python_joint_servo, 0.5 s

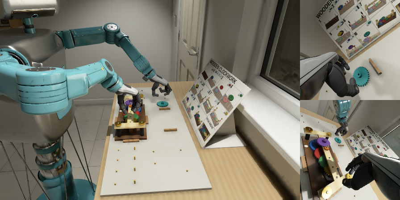R joints 106 49 -106 130 56 -58 63, 438 -122 144, 0 1 -100, 87 49 0, 22, tips 15 28 124, 24 66 125, 7 65 125. L joints 103 28 -121 88 55 -54 90, 607 176 56, 0 0 -100, -98 -17 0, 18, tips 17 -24 106, 17 -69 107, 6 -44 74. Torso joints 323. Base. Camera 480 -863 564, 5 89 -45, 100 -6 -1
right.servo_j([1.850, 0.858, -1.849, 2.265, 0.975, -1.016, 1.105])
right.gripper.move(0.022)
right.move_thumb(0.015, 0.028, 0.124)
right.move_index(0.024, 0.066, 0.125)
right.move_middle(0.007, 0.065, 0.125)
left.servo_j([1.796, 0.493, -2.119, 1.528, 0.953, -0.935, 1.565])
left.gripper.move(0.018)
left.move_thumb(0.017, -0.024, 0.106)
left.move_index(0.017, -0.069, 0.107)
left.move_middle(0.006, -0.044, 0.074)
torso.move(0.323)
base.move(0.000, 0.000, 0.000)

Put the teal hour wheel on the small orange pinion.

right.servo_j([1.853, 0.929, -1.891, 2.289, 0.933, -1.013, 1.137])
right.move_thumb(0.015, 0.029, 0.124)
